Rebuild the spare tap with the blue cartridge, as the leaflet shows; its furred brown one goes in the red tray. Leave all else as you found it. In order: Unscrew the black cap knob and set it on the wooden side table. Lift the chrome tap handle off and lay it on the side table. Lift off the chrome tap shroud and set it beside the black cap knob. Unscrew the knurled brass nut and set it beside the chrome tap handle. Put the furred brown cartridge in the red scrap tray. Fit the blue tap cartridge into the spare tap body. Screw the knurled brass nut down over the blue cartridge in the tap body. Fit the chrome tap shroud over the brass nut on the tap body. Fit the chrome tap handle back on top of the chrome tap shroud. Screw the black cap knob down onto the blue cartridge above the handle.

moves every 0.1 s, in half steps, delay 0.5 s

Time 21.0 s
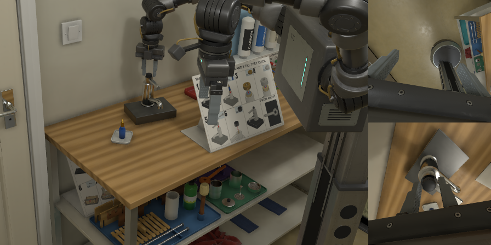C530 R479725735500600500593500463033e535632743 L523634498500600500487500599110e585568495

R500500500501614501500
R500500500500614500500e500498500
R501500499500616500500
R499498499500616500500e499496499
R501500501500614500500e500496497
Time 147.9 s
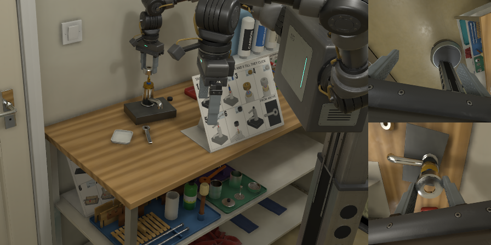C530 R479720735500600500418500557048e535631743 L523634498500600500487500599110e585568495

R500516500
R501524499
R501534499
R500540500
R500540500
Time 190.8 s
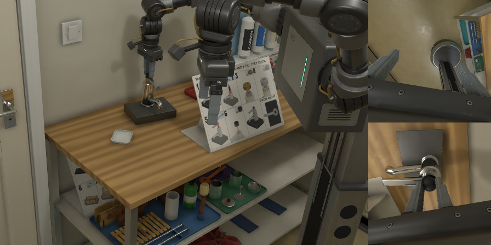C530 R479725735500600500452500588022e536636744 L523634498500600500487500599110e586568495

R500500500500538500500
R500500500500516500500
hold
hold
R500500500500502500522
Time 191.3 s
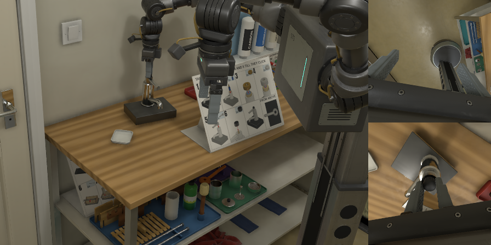C530 R479725735500600500524500597023e536637744 L523634498500600500487500599110e585568495

hold
hold
hold
R500494500500500500540
R500474500500500500540e500476497
R503452497500498500532e506458503
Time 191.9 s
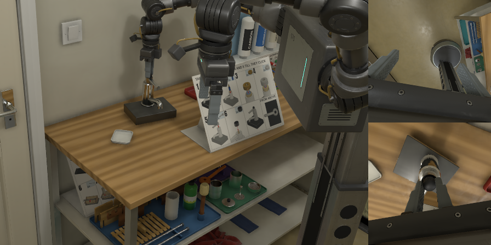C530 R479726735500600500530500595035e536637744 L523634498500600500487500599110e585568495

R513434482500496500500e511446506
R529428467500494500500e520446512
R544426450500492500500e529442516
R552432439500490500500e527450513
R557438435499490499500e524458510
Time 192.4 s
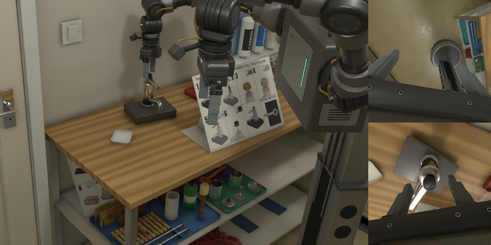C530 R479722736500600500531500595080e536632744 L523634498500600500487500599110e586568495

R552448439500490497500e518458505
R544468450500492497500e511468500
R532486461499494499500e506480497
R517500478e503496500
R506500492
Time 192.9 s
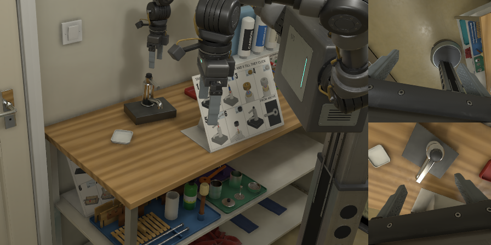C530 R488704724499600500524500597090e543619748 L523634498500600500487500599110e586568495

hold
R500500500500500500500
hold
hold
hold
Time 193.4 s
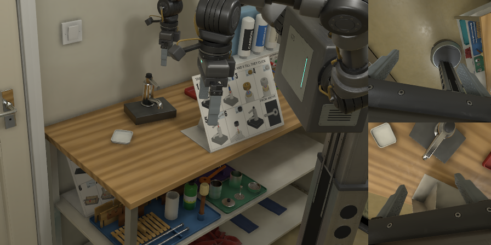C530 R496699714500600500519500598090e545615748 L523634498500600500487500599110e586568495

hold
hold
hold
hold
hold
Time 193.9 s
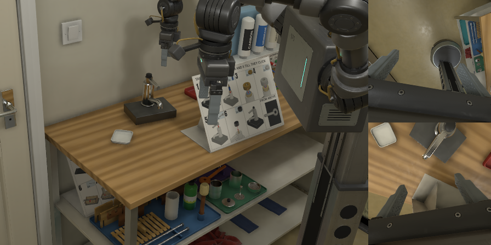C530 R496699714500600500519500598090e545615748 L523634498500600500487500599110e585568495

hold
hold
hold
hold
hold
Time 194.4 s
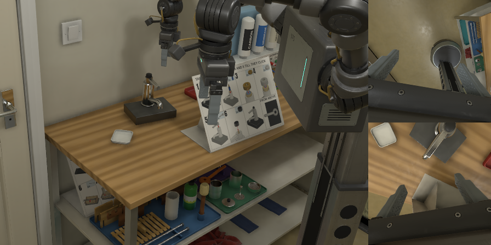C530 R496699714500600500519500598090e545615748 L523634498500600500487500599110e585568495

hold
hold
hold
hold
hold
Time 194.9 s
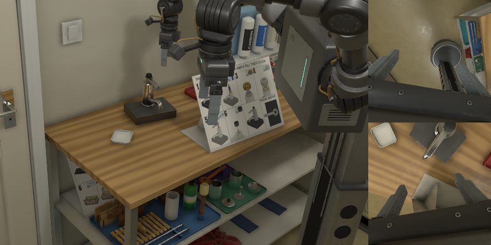C530 R496699714500600500519500598090e545615748 L523634498500600500487500599110e585568495

done
